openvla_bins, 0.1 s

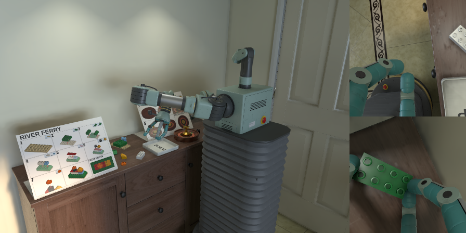R 122 15 2192, -51 77 38, 23 -31 92, 41, tips 0 -69 146, 6 5 147, -6 6 147. L -99 116 1488, -29 94 -18, -86 -17 49, 56, tips 0 84 146, 12 -7 147, -9 -5 147. Base. Camera 728, 1 -95 -32

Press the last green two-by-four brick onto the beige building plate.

128 128 128 128 128 128 82 128 132 127 125 126 123 131 126 123 128 128 128 128 128 128 101 128 128 128 128 128 128 128 128 128 128 128 128
